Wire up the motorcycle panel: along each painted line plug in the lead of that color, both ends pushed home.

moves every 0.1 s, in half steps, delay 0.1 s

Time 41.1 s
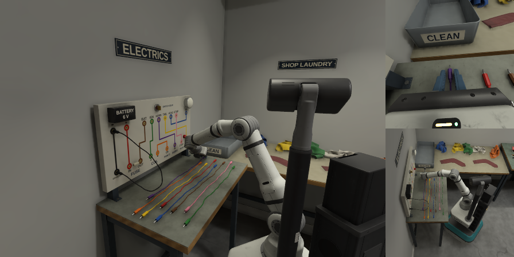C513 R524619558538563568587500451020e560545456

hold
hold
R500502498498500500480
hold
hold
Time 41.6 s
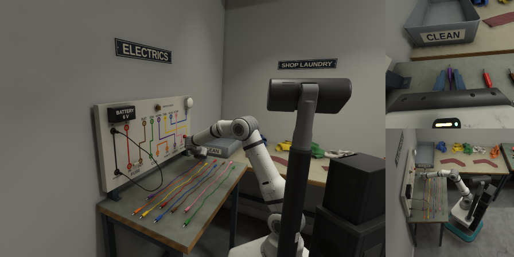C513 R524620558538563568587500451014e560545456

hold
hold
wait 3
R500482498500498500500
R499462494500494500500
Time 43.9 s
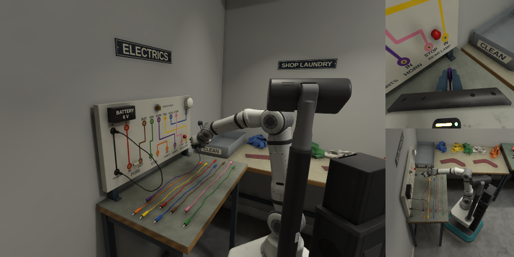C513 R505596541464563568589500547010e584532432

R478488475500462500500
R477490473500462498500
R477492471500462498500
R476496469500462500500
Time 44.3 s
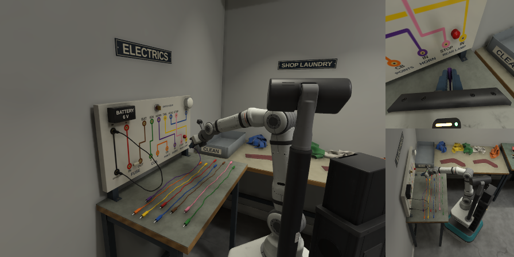C513 R501594535447564556573500568010e586532431

R474498468500464500500
R469502470500464500500
R465502479502470500500
R465504491502478502500
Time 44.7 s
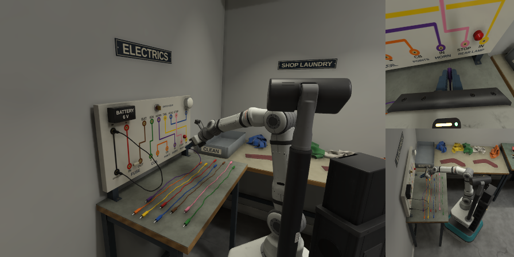C513 R495594530435563542554500584010e586532432

R469504500
R481500504500496500500
R491500502
hold
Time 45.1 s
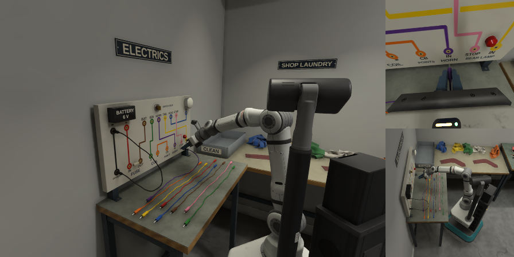C513 R490595530433563539550500587010e583533435

hold
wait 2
R486488509
R470478517
R468484518
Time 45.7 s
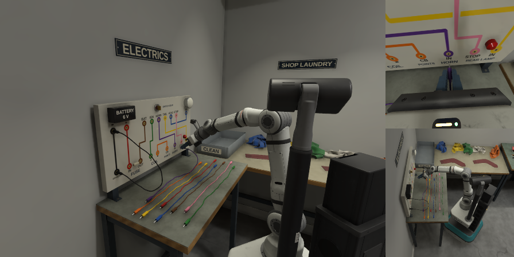C513 R487592532433563539550500587010e582533437

R475492513
R480498510
R482500511
R482500511
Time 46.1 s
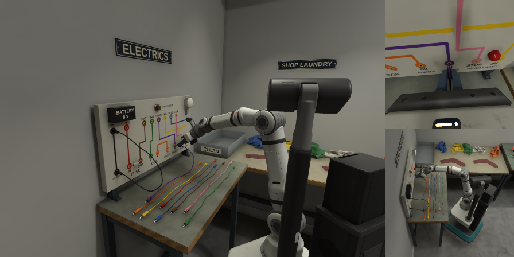C513 R482592534433563539550500587011e578534441

R479498512
R479500512
R479502512
hold
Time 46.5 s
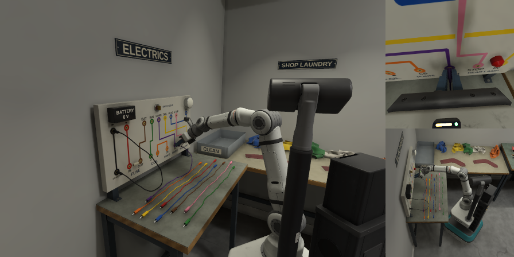C513 R480591536433564538549500587010e576535443

R484502509
hold
hold
R493502505502500502510
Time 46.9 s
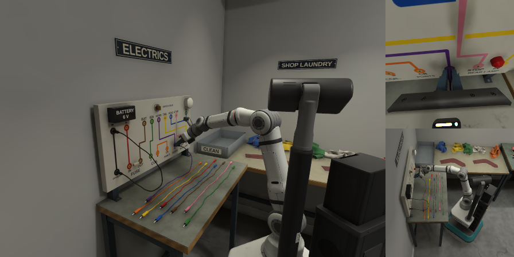C513 R480591536434564538549500587010e576536443

R500500500
hold
R507496495
R514488489
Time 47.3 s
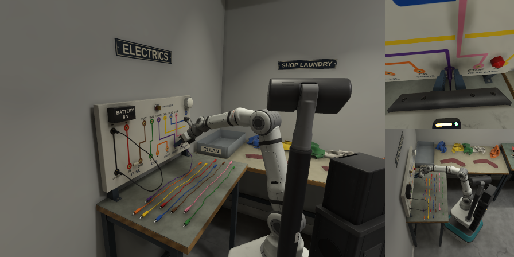C513 R480591536433564538549500587020e577535442

R525476474500496502500
R531466447500484502500
R527466424500472500500
R517474414500464500500
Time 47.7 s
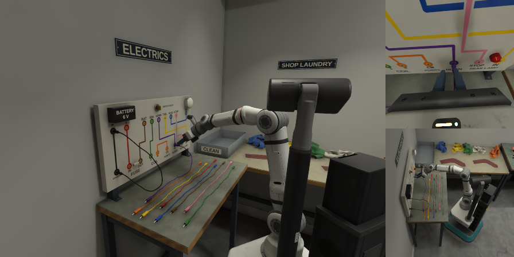C513 R485585526429563531540500592020e583532435

R507488412500462500500
R503498413500462500500
R503502413500462500500
R502508415500462500500
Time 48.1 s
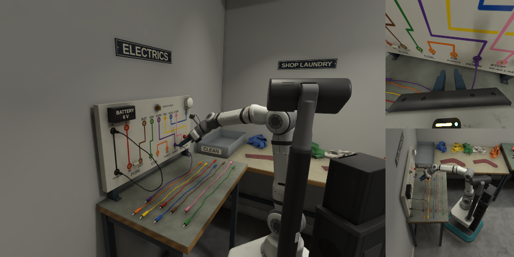C513 R486584507423563511514500599020e588531428

R502512415500462498500
R503516413500462498500
R502520415498462500500
R504522415498462500500
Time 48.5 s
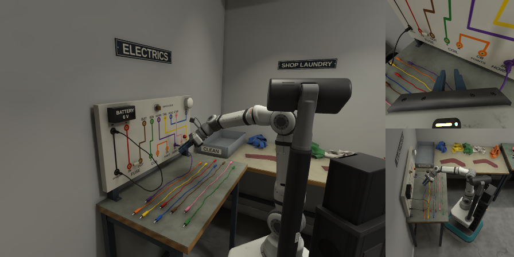C513 R487587489423563490486500599020e590531425

R504522415500462500500
R504526415500462500500
R502528417498462500500
R502530417498462500500
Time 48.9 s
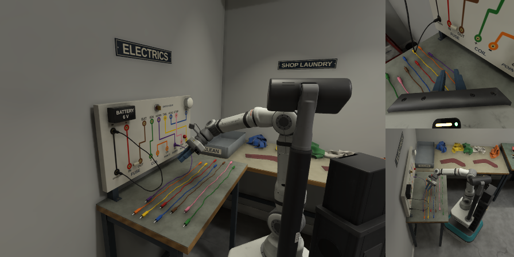C513 R487593471429563469460500591020e591531424

R504530417500462500500
R503530419500462500500
R503532419500462498500
R501532421500462498500
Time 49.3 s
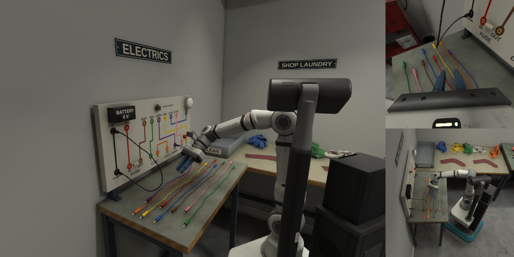C513 R488599453440563451436500577020e589531425

R499530420500462500500
R499532422498462500500
R494532426498462500500
R478532437500466500500
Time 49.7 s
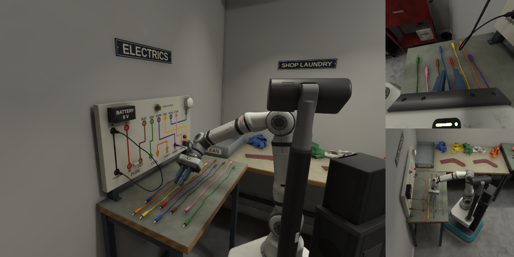C513 R487606437456563436417500556020e583531427

R460534454500470500500
R434532491500482500500
R413526528
R403518546
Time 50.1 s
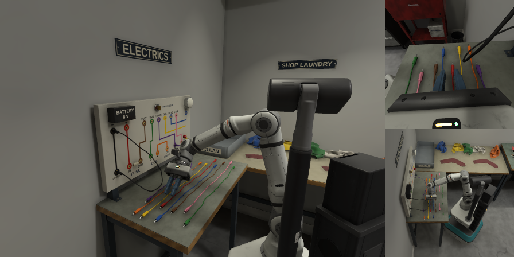C513 R474612434466563430410500544020e568536434

R408510545
R428502535
R455500524
R480498510
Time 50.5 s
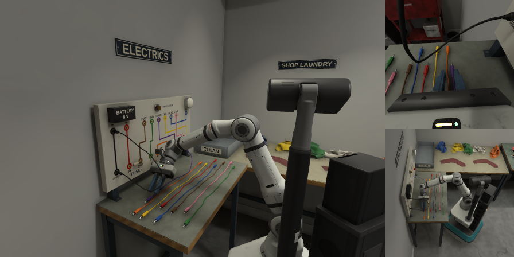C513 R459614441466563430410500544020e555542441

R493498503500500500500
R500498500
hold
R498502498
R493508482
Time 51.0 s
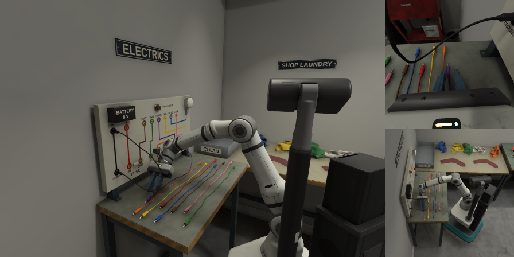C513 R458614442466563430410500544020e554543441

R488516469
R489520473
R494520489
R494514499
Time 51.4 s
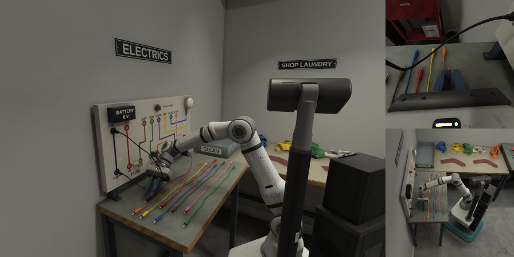C513 R456617437466563430410500544020e552543440

R493506503
R495504503
R498506502
hold
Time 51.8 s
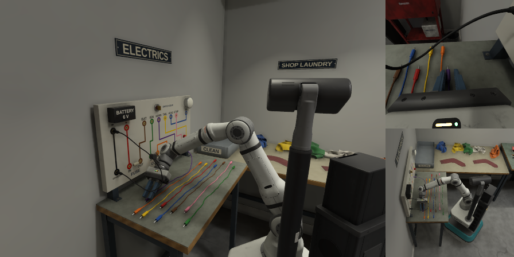C513 R455619437466563430410500544020e551544441

R500502500
hold
hold
R500502500500500500480
hold
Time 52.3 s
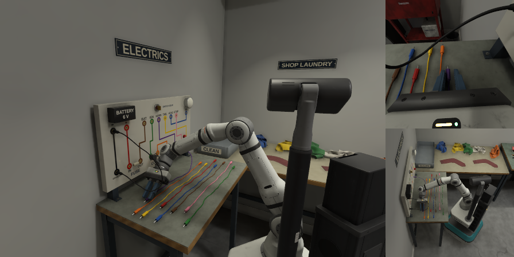C513 R455619438466563430410500544020e551544441

hold
hold
hold
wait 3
R505482497
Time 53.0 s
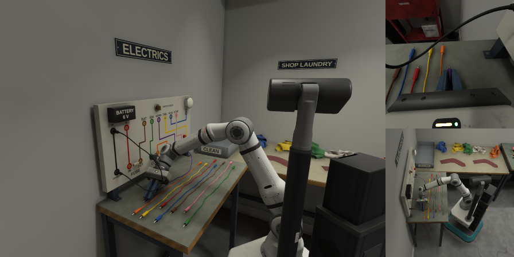C513 R455619437466563430410500544010e551544441

R516466491
R550462475
R581474463
R597478462500502500500
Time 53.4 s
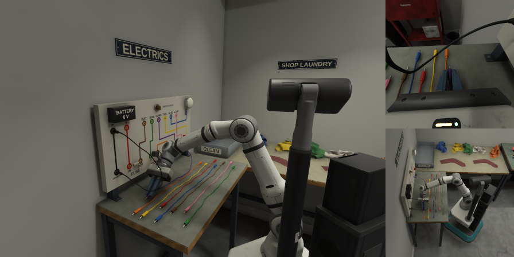C513 R460614435466563430410500544010e556541438

R593478473500506500500
R563470512500518500500
R531462551500530500500
R511458571500536500500
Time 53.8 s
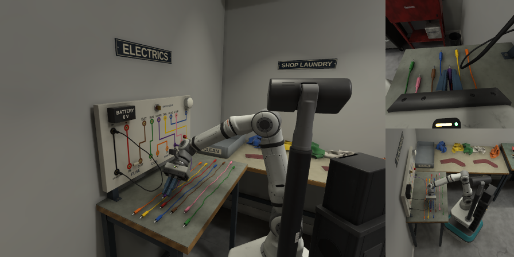C513 R478608433459563434415499553010e577533429

R505456570500538500500
R501454567500540500500
R498454563500538500500
R497452558500538500500
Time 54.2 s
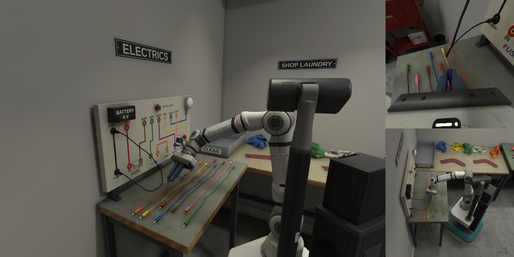C513 R479599447442563448433500574010e585531426

R497450556500538500500
R497448556500538500500
R496448554500538500500
R496448552500540500500
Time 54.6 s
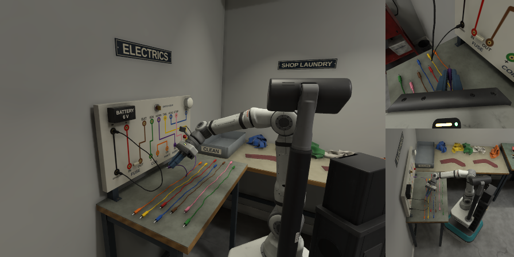C513 R478588459430563465456500590010e591530422

R496446552500540500500
R496446550502538500500
R496446550502538500500
R496446550500538500500
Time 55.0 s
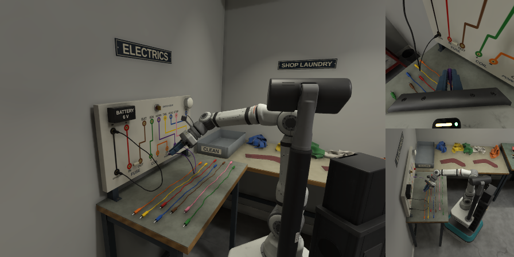C513 R478577470424563487483500598010e595530419

R496446550500538500500
R496446550500538502500
R499444549500538502500
R499446549500538500500
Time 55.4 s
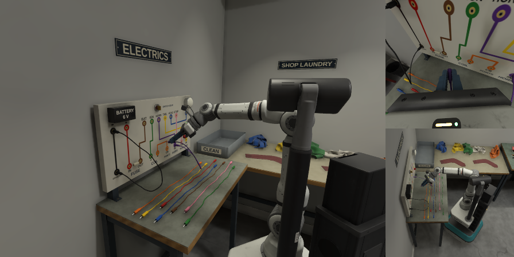C513 R477565481423563508510500599010e595530419

R497446548500540500500
R494446550500540500500
R492450549500538500500
R483462546500530500500
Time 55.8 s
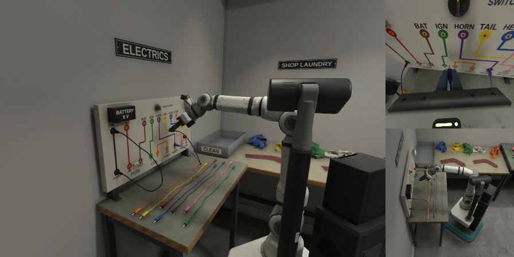C513 R476555490427563527535500594010e594530420

R477474536502520500500
R477488524500510500500
R485496513500504502500
R493500505
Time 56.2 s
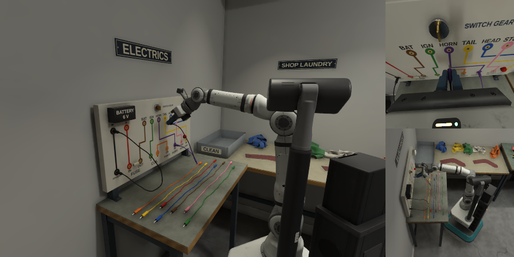C513 R472549498433563538549500587010e587531424

R498500502
hold
hold
R486490509
R472480517500500498500
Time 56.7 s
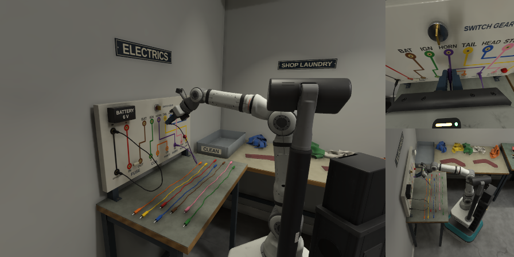C513 R471549499432563539550500587010e585531425

R468486520
R475494513
R480496510
R482498511
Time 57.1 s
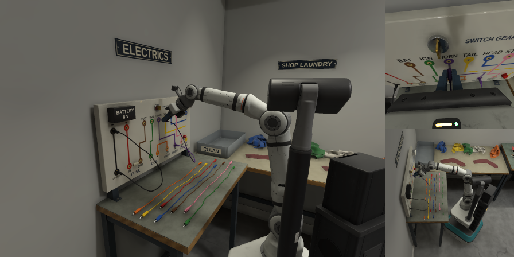C513 R465547503433563539550500587010e579532430

R482500511
R482502511
R477502512
R477504512
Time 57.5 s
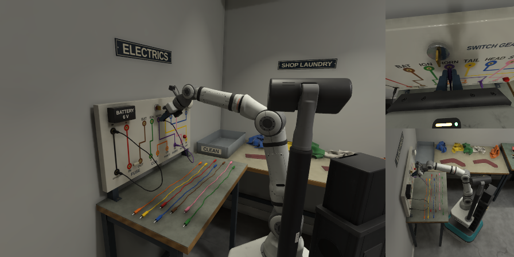C513 R462546504433564538550500587010e575533432

R479504512
hold
hold
hold
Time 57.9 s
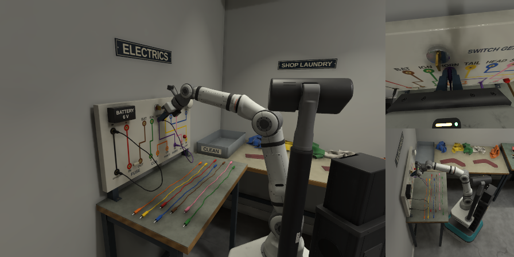C513 R461546505434565538550500587010e574534433

R491504504501500504510
R498504502
R500504500
R507496497
R516482491
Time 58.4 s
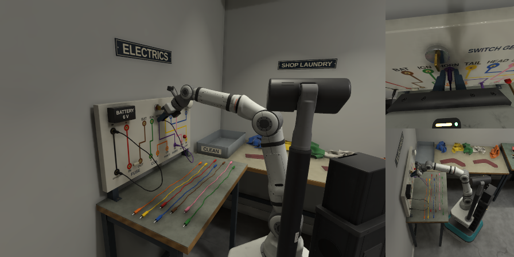C513 R461547505433563538550500587020e575533432

R532470484500502500500
R559448477500510500500
R580440477500518500500
R598454488500526500500
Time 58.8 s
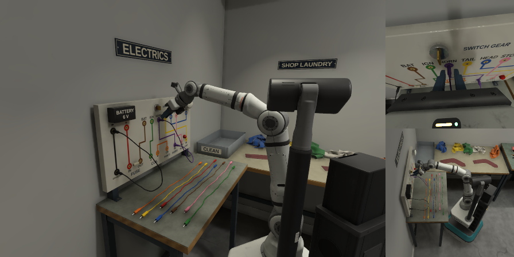C513 R470539502435563542554500584020e583531427

R607480503500532500500
R609512517500532500500
R607536525500532500500
R600556532500530498500
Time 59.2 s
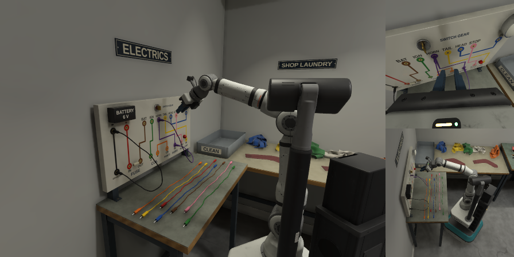C513 R492537502445563555571500571020e597530417

R594566532500530498500
R588572531500530498500
R584576531500528500500
R580580530500528500500
